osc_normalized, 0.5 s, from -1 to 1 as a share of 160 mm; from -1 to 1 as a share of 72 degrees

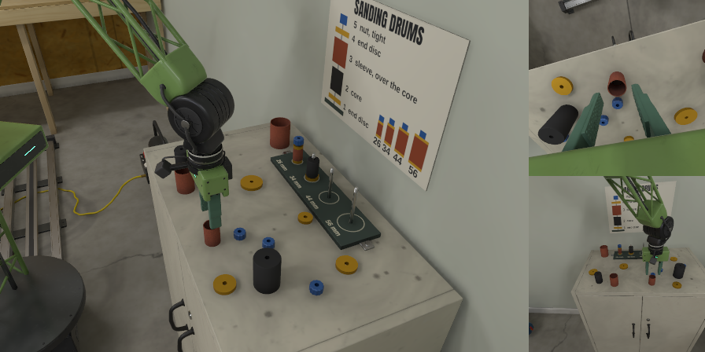R 833 -174 69, 0 0 -100, -55 83 0, 48. Base. Camera 1049 -810 656, -13 80 -59, 98 17 1

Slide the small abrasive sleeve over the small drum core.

[-0.005, 0.002, -0.241, 0.000, 0.000, 0.000, 0.08, 0.000, 0.000, 0.000]
